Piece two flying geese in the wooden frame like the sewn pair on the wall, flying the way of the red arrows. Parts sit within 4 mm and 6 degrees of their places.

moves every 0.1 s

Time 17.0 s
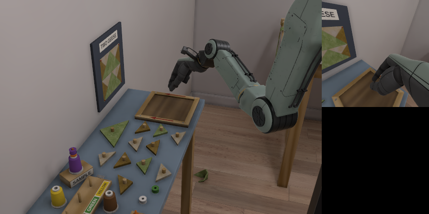C531 R514667557448585492488503599000t520545648i522568650m508552590r486549580e579633453

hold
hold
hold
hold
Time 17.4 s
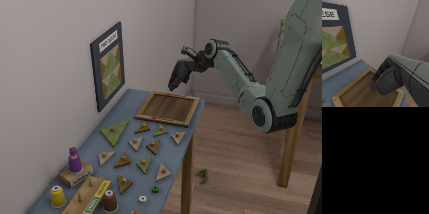C531 R514667557448585492488503599000t520545648i522568650m508552590r486549580e579633453

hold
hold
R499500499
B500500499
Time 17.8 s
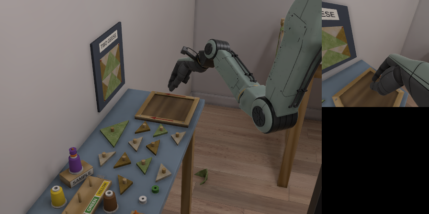C531 R513667557448585492488503599000t520545648i522568650m508552590r486549580e579633452

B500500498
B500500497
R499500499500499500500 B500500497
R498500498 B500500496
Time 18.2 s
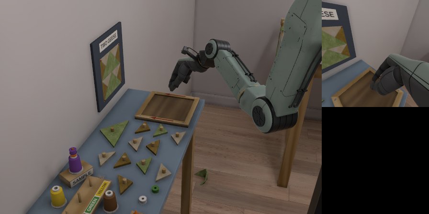C531 R514667558449585492488503599000t520545648i522568650m508552590r486549580e579633453

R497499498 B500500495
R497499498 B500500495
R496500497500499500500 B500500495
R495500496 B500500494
